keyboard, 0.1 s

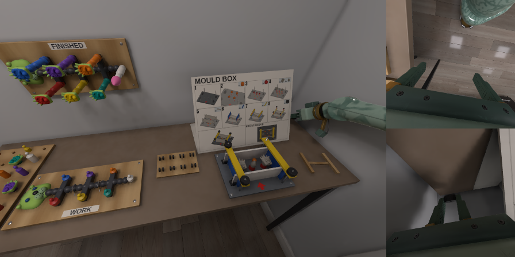R 488 422 541, -9 70 71, -99 4 -16, 26. L -458 448 -51, 1 100 2, 11 1 -99, 110. Base. Head -14 43. Camera 483, 0 68 73, 100 0 0

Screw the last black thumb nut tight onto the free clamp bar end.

R> a7 r10 s17 k1 q5 x26
